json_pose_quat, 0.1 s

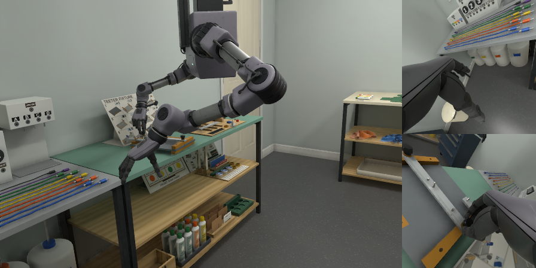R 316 -451 76, -1 -1 -100, 27 96 -2, 19, tips 14 30 124, 22 63 125, 5 64 125, -11 40 63, -27 38 57. L 320 389 133, 0 0 -100, -100 0 0, 96, tips 15 12 123, 26 -105 124, 5 -106 125, -16 -106 122, -40 -102 103. Base. Camera 284 1428 541, -15 -95 -26, -98 17 -4
{"right": {"position": [0.316, -0.451, 0.076], "rotation": [0.006, -0.138, -0.990, 0.007], "gripper": 0.019, "thumb": [0.014, 0.030, 0.124], "index": [0.022, 0.063, 0.125], "middle": [0.005, 0.064, 0.125], "ring": [-0.011, 0.040, 0.063], "little": [-0.027, 0.038, 0.057]}, "left": {"position": [0.320, 0.389, 0.133], "rotation": [0.001, 0.707, -0.707, 0.000], "gripper": 0.096, "thumb": [0.015, 0.012, 0.123], "index": [0.026, -0.105, 0.124], "middle": [0.005, -0.106, 0.125], "ring": [-0.016, -0.106, 0.122], "little": [-0.040, -0.102, 0.103]}, "base": [0.000, 0.000, 0.000]}

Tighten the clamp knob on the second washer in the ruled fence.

{"right": {"position": [0.316, -0.449, 0.076], "rotation": [0.004, -0.297, -0.955, 0.002], "gripper": 0.003, "thumb": [0.016, 0.039, 0.121], "index": [0.022, 0.061, 0.124], "middle": [0.005, 0.061, 0.123], "ring": [-0.011, 0.040, 0.061], "little": [-0.027, 0.038, 0.056]}, "left": {"position": [0.320, 0.390, 0.133], "rotation": [0.000, 0.707, -0.707, 0.000]}}
